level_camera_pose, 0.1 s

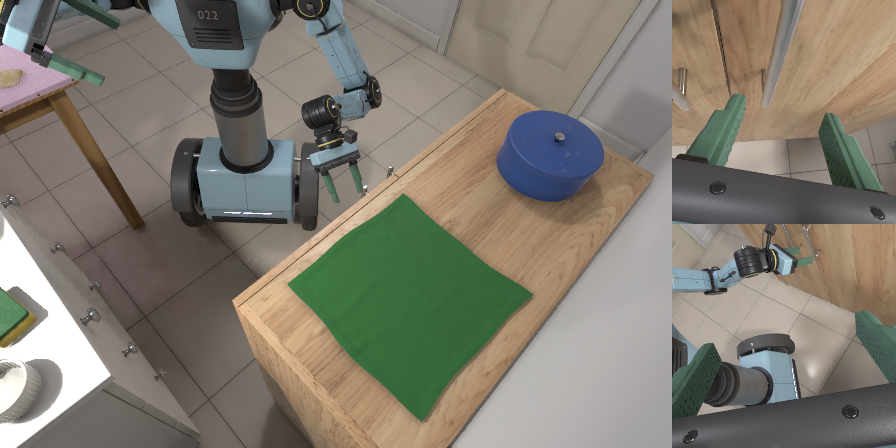R -368 432 627, 76 64 14, -1 22 -97, 110. L 67 829 649, 36 67 -65, -87 -2 -50, 61. Camera 1512, 4 83 56, 100 -4 0
R408608407576564514499522403110 L517707412536567435413498450061

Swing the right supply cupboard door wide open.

L519709413536570439415499448061
